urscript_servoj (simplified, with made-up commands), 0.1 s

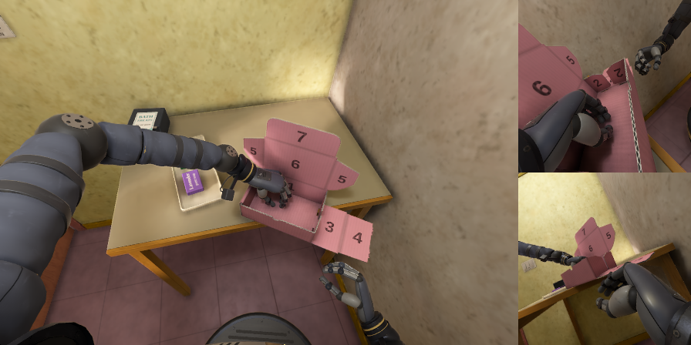R joints -31 5 10 81 139 -65 -81, 299 -166 773, 42 89 -16, 81 -29 51, 9, tips 15 35 124, 21 58 125, 4 59 125, -12 59 122, -27 61 110. L joints 79 20 -122 76 -19 28 91, 486 -27 819, -8 -23 -97, 0 97 -23, 11, tips 15 -35 123, 21 -61 125, 4 -60 125, -13 -62 122, -28 -63 109. Torso joints 739. Base. Head 3 52. Camera 121 4 1443, 61 4 -79, 6 -100 0
right: servoj([-0.5422, 0.0786, 0.1810, 1.4144, 2.4285, -1.1419, -1.4223])
right: rq_move(232)
right: set_thumb([0.015, 0.035, 0.124])
right: set_index([0.021, 0.058, 0.125])
right: set_middle([0.004, 0.059, 0.125])
right: set_ring([-0.012, 0.059, 0.122])
right: set_little([-0.027, 0.061, 0.110])
left: servoj([1.3753, 0.3550, -2.1210, 1.3297, -0.3379, 0.4830, 1.5812])
left: rq_move(227)
left: set_thumb([0.015, -0.035, 0.123])
left: set_index([0.021, -0.061, 0.125])
left: set_middle([0.004, -0.060, 0.125])
left: set_ring([-0.013, -0.062, 0.122])
left: set_little([-0.028, -0.063, 0.109])
set_torso([0.739])
set_base([0.000, 0.000, 0.0000])
set_head([0.0609, 0.9157])

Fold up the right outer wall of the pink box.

right: servoj([-0.4557, 0.0571, 0.1933, 1.3268, 2.4505, -1.1254, -1.3938])
right: rq_move(231)
right: set_ring([-0.013, 0.060, 0.122])
right: set_little([-0.028, 0.062, 0.109])
left: servoj([1.3462, 0.3558, -2.1154, 1.3045, -0.3413, 0.4910, 1.5596])
left: rq_move(154)
left: set_thumb([0.011, -0.008, 0.126])
left: set_index([0.021, -0.061, 0.126])
left: set_ring([-0.013, -0.061, 0.122])
set_base([0.000, 0.000, -0.0002])
